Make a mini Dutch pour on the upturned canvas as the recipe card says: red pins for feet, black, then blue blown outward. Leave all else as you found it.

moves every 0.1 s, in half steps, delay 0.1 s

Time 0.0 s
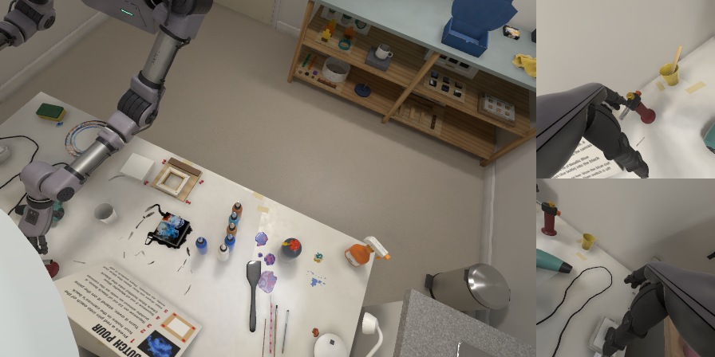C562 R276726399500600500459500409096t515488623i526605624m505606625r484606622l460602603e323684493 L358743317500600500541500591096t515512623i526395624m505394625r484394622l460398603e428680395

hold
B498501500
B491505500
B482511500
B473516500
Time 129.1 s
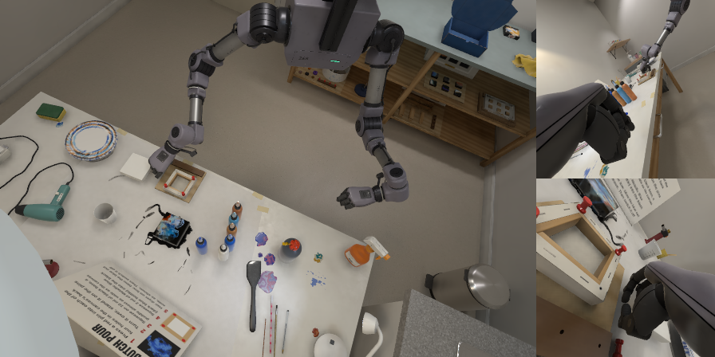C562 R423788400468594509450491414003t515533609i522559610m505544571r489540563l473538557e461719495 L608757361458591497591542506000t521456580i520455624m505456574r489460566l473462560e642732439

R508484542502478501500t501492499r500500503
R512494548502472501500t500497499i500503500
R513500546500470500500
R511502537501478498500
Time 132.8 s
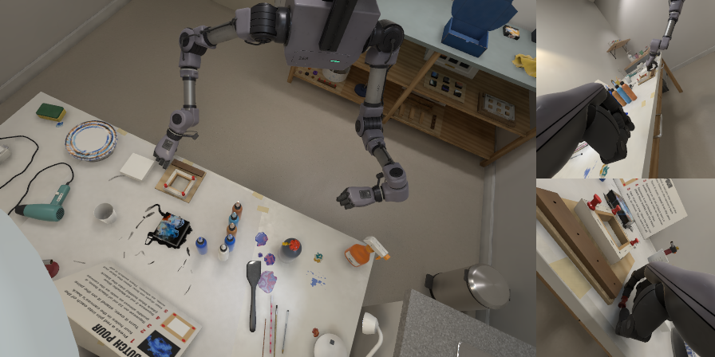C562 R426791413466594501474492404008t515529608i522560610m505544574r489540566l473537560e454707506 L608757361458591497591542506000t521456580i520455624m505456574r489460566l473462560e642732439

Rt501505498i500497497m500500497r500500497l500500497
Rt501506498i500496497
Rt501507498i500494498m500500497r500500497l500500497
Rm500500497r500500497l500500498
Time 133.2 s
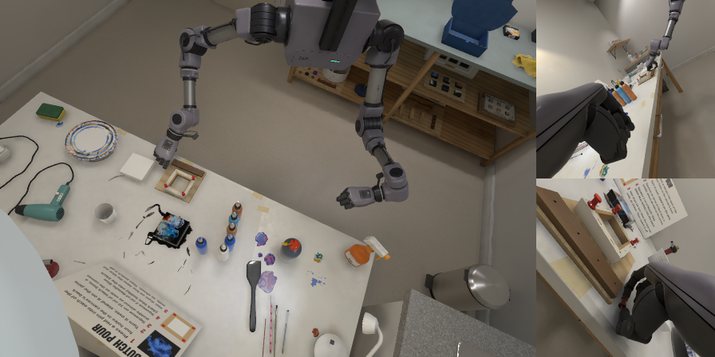C562 R426791413466594501474492404006t515530607i522559608m505544571r489540564l473537557e454707506 L608757361458591497591542506000t521456580i520455624m505456574r489460566l473462560e642732439

Rm500500497r500500497l500500498
R500502500m500500497r500500497l500500498
Rt501504499i500497499m500500497r500501497l500501498
Rt501503499m500500497l500501498
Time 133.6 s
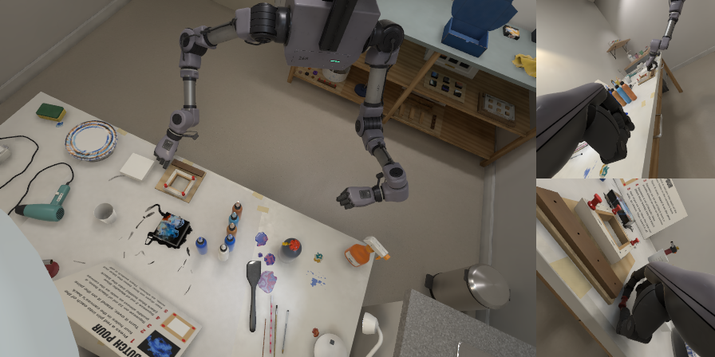C562 R426791413466594501474492404006t515530608i522559609m505544567r488541559l473538554e454707506 L608757361458591497591542506000t521456580i520455624m505456574r489460566l473462560e642732439

Rt501504499i500496499m500500497r500501498
Rt501505498r500501498l500501498
Rt502506498i500495498m500501498
Rt502507498i500494498r500501499l500501499
Rl500501499
R500500500
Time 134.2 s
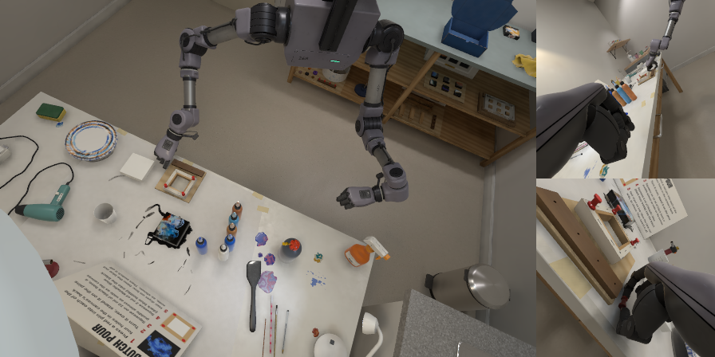C562 R426791413466594501474492404006t515530608i522558609m505545563r488543556l472540551e454707506 L608757361458591497591542506000t521456580i520455624m505456574r489460566l473462560e642732439

hold
R499498502t501506498
R498490499t501504499i500497499
R497480496t501503499i500498499m500500501r500500501l500500501
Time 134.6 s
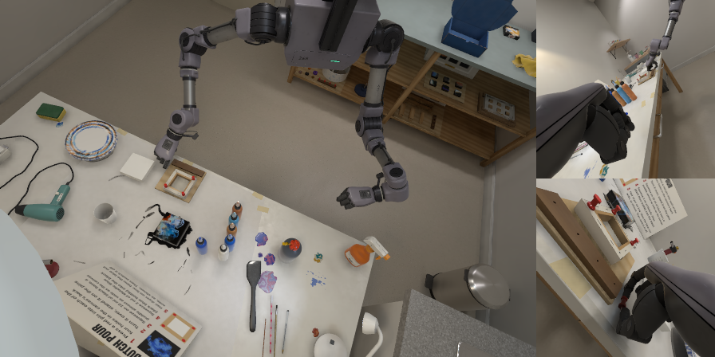C562 R426791413466594501474492404006t515530608i522559610m505545563r488543556l472540551e453706506 L608757361458591497591542506000t521456580i520455624m505456574r489460566l473462560e642732439

R494466490502500501500m500499502r500499502l500499502
R492456485503498504500m500499503
R488456479507492508500t501503499r500499502l500499502
R485462477515486514500
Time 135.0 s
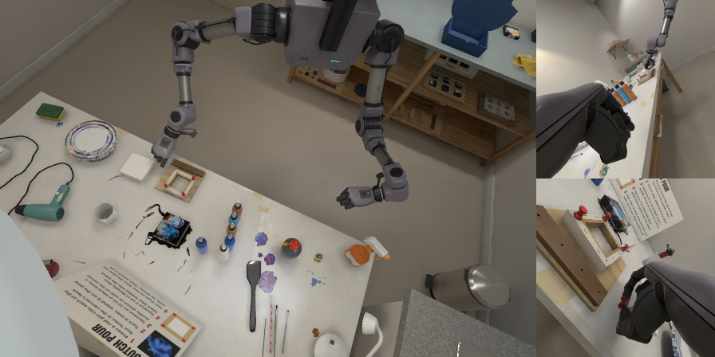C562 R424782410463593503477494403006t515530608i522559610m505544566r488542558l473539553e445696502 L608757361458591497590542506000t521456580i520455624m505456574r489460566l473462560e642732439

R493468470522476518500
R505474462529468519500
R529480454530462512500i500497498
R552486448528458502500t501504499i500496498
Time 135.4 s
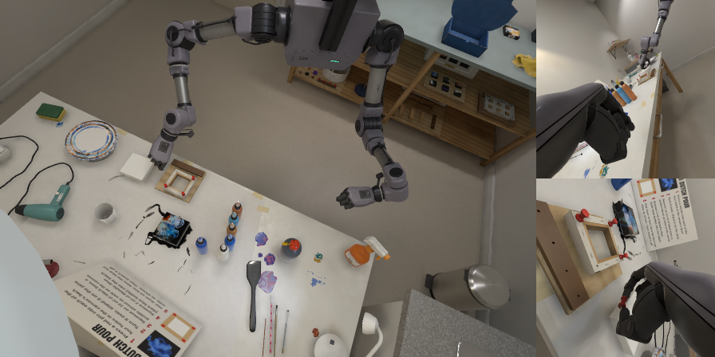C562 R425776402451587510499511401007t515530608i522559610m505544566r488542559l473539554e445698496 L608757361458591497591542506000t521456580i520455624m505456574r489460566l473462560e642732439

R571490446521458494500i500495498m500500499r500500499l500501499
R582492447514458489500t501505498m500501498r500501498
R589494446512456486500t501506498i499495498l500501498
R585496448508454484500t501507497i499494497m500501498r500501498
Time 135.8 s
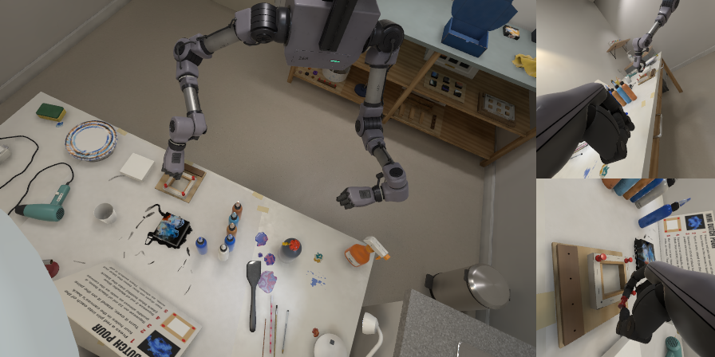C562 R442774390455589506531522408007t515530608i522559610m505545564r488542557l472540552e452711489 L608757361458591497591542506000t521456580i520455624m505456574r489460566l473462560e642732439

R585500450504452482500
R583504454504448482500t502508498i500493497
R576510459503448484500t502507498m500500499
R567512464501448485500
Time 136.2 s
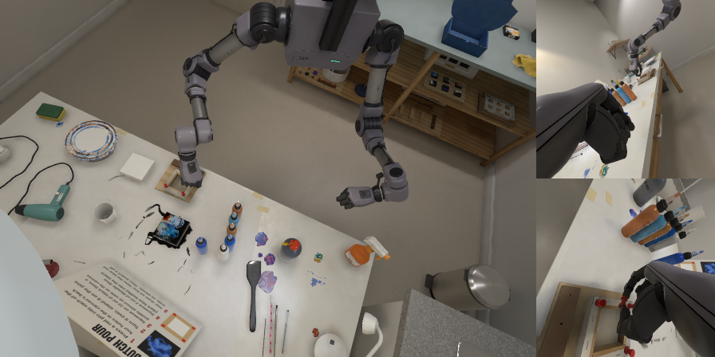C562 R460775379466594494566519427006t515531608i522559610m505545563r488543556l472540551e461721479 L608757361458591497591542506000t521456580i520455624m505456574r489460566l473462560e642732439

R560516469501446485500
R552520476498446486500
R547524481494446486500
R542526487492446485500
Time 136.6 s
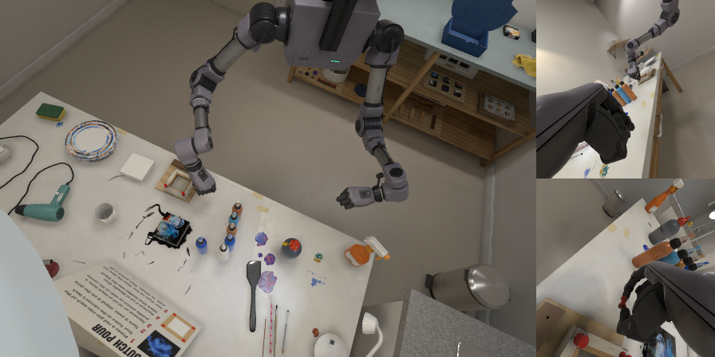C562 R473780373481596481591509459006t515531608i522559610m505545563r488543556l472540551e467726469 L608757361458591497591542506000t521456580i520455624m505456574r489460566l473462560e642732439

R536528491490448484500
R529526494488452483500
R524526496489458486500
R519528498490468488500
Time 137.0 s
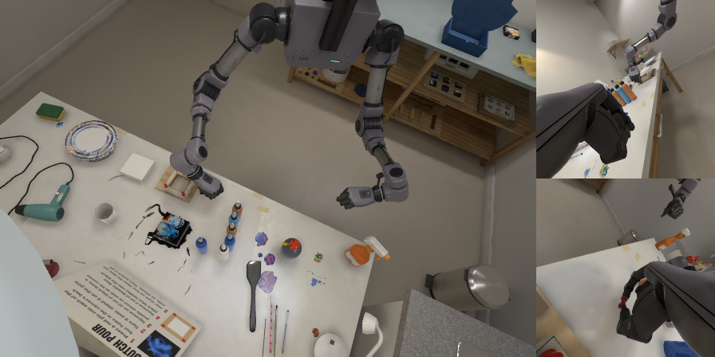C562 R481786371502595470600496495006t515531608i522559610m505545563r488543556l472540551e471727462 L608757361458591497591542506000t521456580i520455624m505456574r489460566l473462560e642732439

R511526501493480492500l500500499
R504524502t502504499i500495498
R499520502500498500500t502503499i500496498m500499502r500500501l500500501
R500514500m500499503r500499502
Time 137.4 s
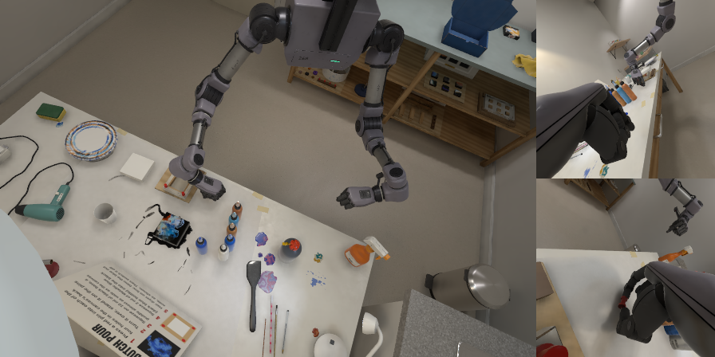C562 R482791371508594467600493504007t515530609i522559610m505545563r488543556l472540551e473728458 L608757361458591497591542506000t521456580i520455624m505456574r489460566l473462560e642732439

Rl500499502
R500504500t501504499m500500502
Rt501505498i500495498
Rm500500499
R500500500t501507498i499494498m500500498r500501499l500501499
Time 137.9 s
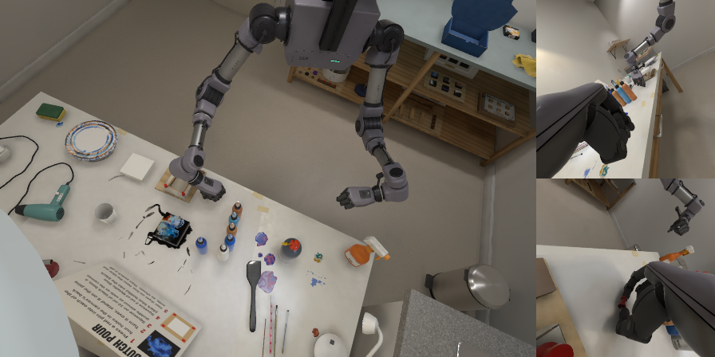C562 R482791371508594467600493504006t515530608i522559609m505544566r488542558l473539553e474728458 L608757361458591497591542506000t521456580i520455624m505456574r489460566l473462560e642732439

Rm500501498r500501498
Rm500501498l500501499
Rl500500499
hold
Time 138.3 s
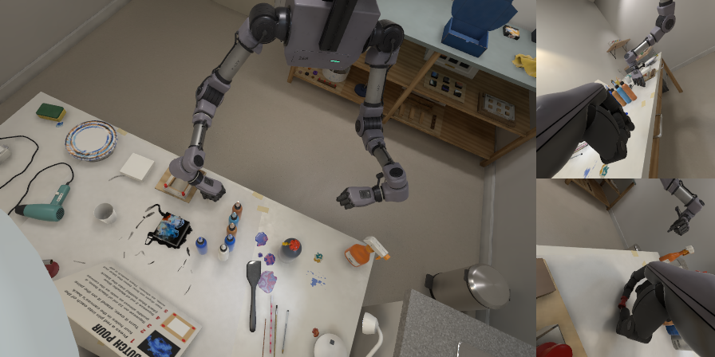C562 R482791371508594467600493504006t515530608i522558610m505545563r488543556l472540551e474728458 L608757361458591497591542506000t521456580i520455624m505456574r489460566l473462560e642732439

Rt501503499i500497499
Rt500500499i500499500m500500501l500500501
Rt500499500i500501500
hold
Rt500499500i500502500
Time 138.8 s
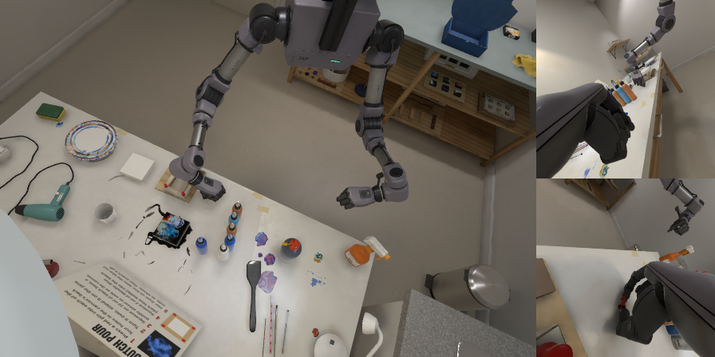C562 R482791371508594467600493504008t514529608i522559610m505545564r488543556l472540552e474728458 L608757361458591497591542506000t521456580i520455624m505456574r489460566l473462560e642732439

Ri500502500
Rt501495500i501506500r500500501
Rt501491500i501512500m500499505r500498505l500499503
Ri501513500m500500506r500499505l501498505
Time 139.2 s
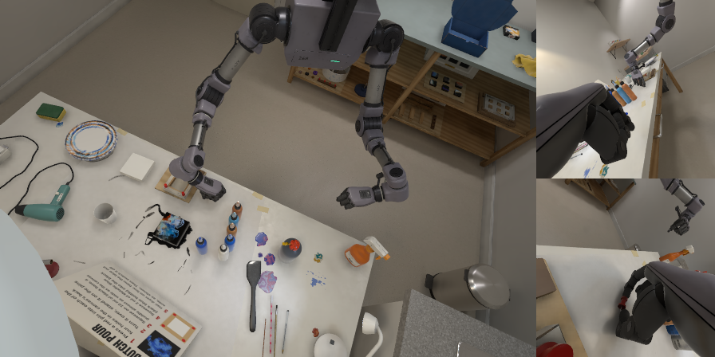C562 R482791371508594467600493504014t515525608i522564609m505545564r488543557l472540552e474728458 L608757361458591497591542506000t521456580i520455624m505456574r489460566l473462560e642732439

Rt501493500i501506500m500500506r500499505l500498505
Rm500499505r500499505l500499504
Ri500498500m500499504
Rr500499503
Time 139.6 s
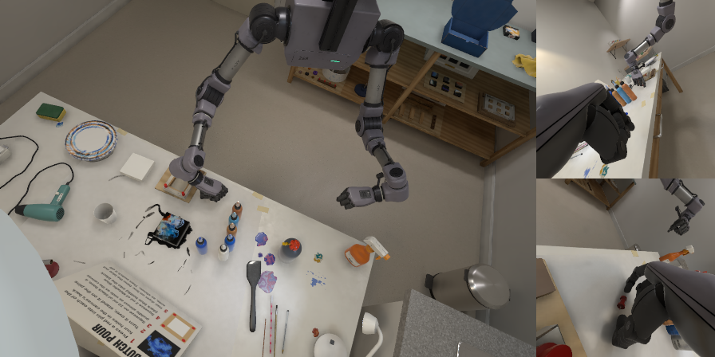C562 R482791371508594467600493504025t516518608i523572609m505544572r489541564l473538558e474728458 L608757361458591497591542506000t521456580i520455624m505456574r489460566l473462560e642732439

Rt500499501l500500501
Rt500500501m500500501
hold
Rt500501501
hold
Rt500501501
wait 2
R502500501t500501501
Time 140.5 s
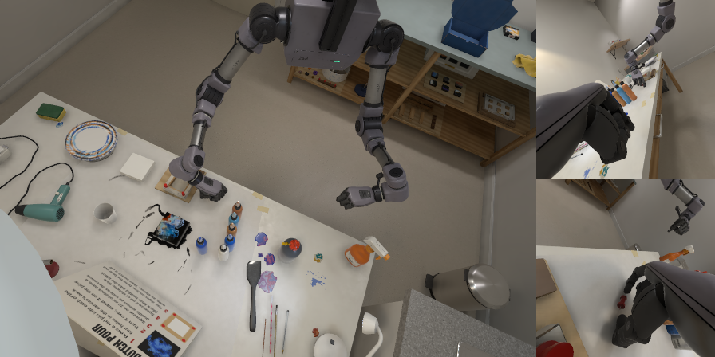C562 R482791371508594467600493504023t515519608i523571609m505544574r489540566l473538560e473728458 L608757361458591497591542506000t521456580i520455624m505456574r489460566l473462560e642732439

R502496501
R501488498
R501482498t500501500
R498484499t500501499
R500488500t500502499
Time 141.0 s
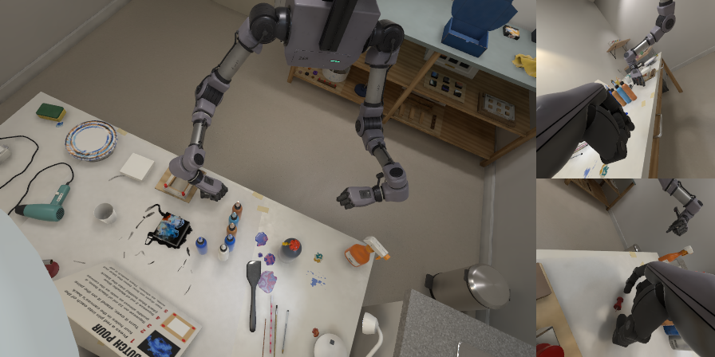C562 R483788371508594467600493504022t515520609i523571609m505544574r489540566l473538560e472728459 L608757361458591497591542506000t521456580i520455624m505456574r489460566l473462560e642732439

R500494500
hold
R500500500
hold
Rt500501500i500499500 L502498501
R500500500497508501500t500504500i500495500 L510494503
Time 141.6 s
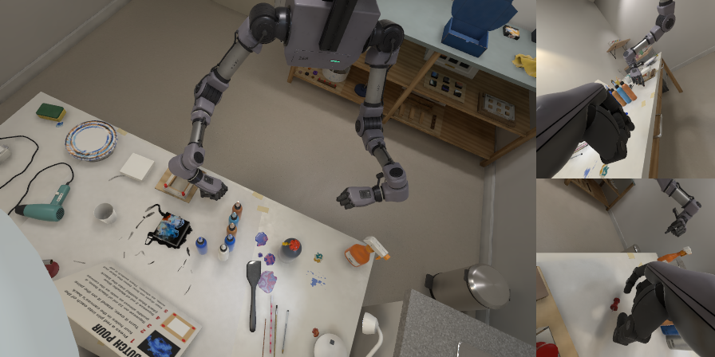C562 R482787371508594467600493504021t515522608i523571609m505544574r489540566l473538560e472727459 L608757361458591497591542506000t521456580i520455624m505456574r489460566l473462560e642732439

R499498502496518503500 L523486507
R502500505493532505500t500503500i500495500 L542476514
R502498505489544508500t500502500 L560466518
R502498505488552510500i500498500 L572458522
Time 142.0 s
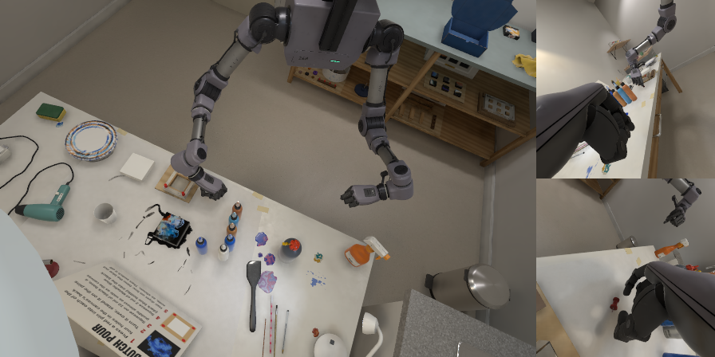C562 R482787371499593463599496486014t515526608i523565609m505544574r489540566l473538560e470728470 L615753363458591497591542506000t521456580i520455624m505456574r489460566l473462560e651732441

R502498505488554510500t500502500 L575456524
R503496504487554509500t500499500i500499500 L578454523
R503496504486556511500t500502499i499496499m500500498r500500498l500500498 L578454523
R502496501485558513500t500502500i500500501m500499500r500501500l500499500 L574454523
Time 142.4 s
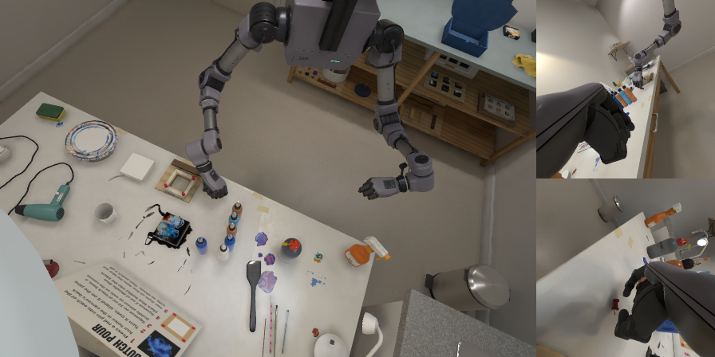C562 R481786372477589461586500448012t516527608i522564609m505544574r489540566l473538560e478734483 L632743368458591497591542506000t521456580i520455624m505456574r489460566l473462560e669726446

R504496502485556513500t500503499i500499499m500499500r500501500l500499500 L566460519
R501496503488556512500t500501500i500502500m500500501r500500501l500500501 L547472512
R497496501488558512500 L531482509
R498498499487556514500 L513492504
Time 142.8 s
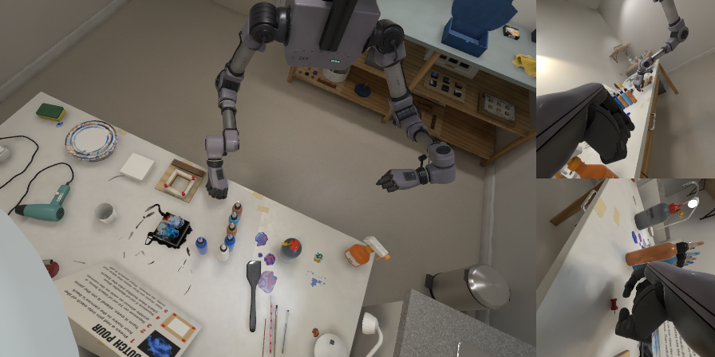C562 R480785373455583468557499418009t516529608i522563609m505543574r489540566l473537559e497741487 L644735371458591497591542506000t521456580i520455624m505456574r489460566l473462560e681720449

R501498498487556514500
R501496498488556512500
R501496498488556512500
R501498498488554512500 L500500500
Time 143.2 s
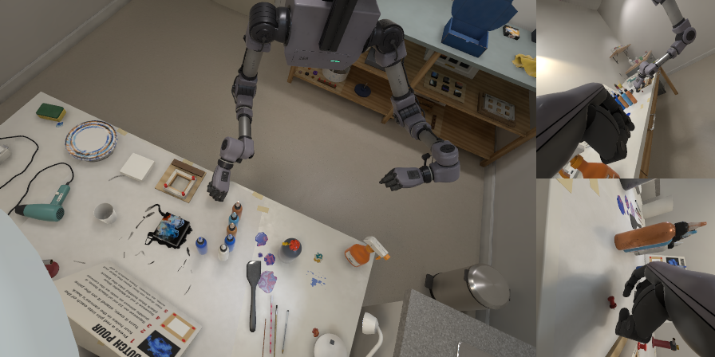C562 R479784374438577483518494402009t516529608i522564609m505543574r489540566l473537560e514744484 L645735372458591497591542506000t521456580i520455624m505456574r489460566l473462560e681720449

R499498497489550513500
R499496497491538509500
R499498497495524506500
R499500502498512504500
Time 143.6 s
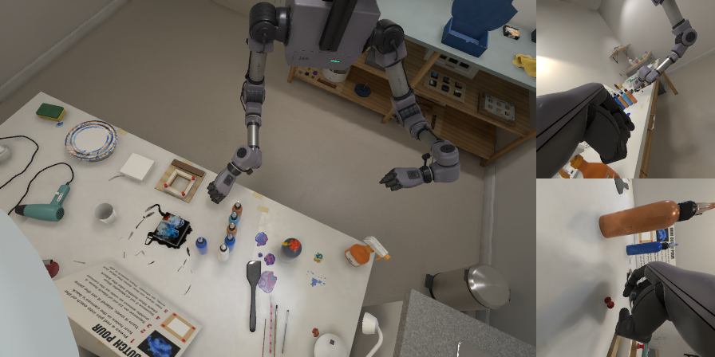C562 R479783374430571499487486402009t516529608i522564609m505543574r489540566l473537560e520744477 L646735372458591497591542506000t521456580i520455624m505456574r489460566l473462560e681720449

hold
R500500500
hold
hold
hold
